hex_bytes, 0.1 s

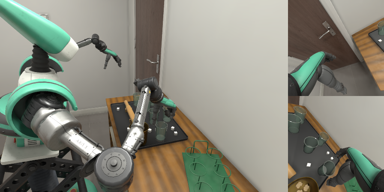R 97 444 680, 0 100 -1, 82 0 57, 80, tips 15 -3 125, 24 92 125, 6 93 125, -10 40 66, -22 39 60. L -220 365 1233, 0 100 0, -85 0 -53, 96, tips 15 12 123, 21 -104 125, 4 -107 126, -13 -107 122, -28 -103 103. Base. Camera 1387, 1 44 90, 100 -2 0

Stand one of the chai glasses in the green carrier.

8008008008008008003107FF7DC7FF800800800800800800800800800800800800800800800800800800000800800800800800800800800800800800800800800800800800800
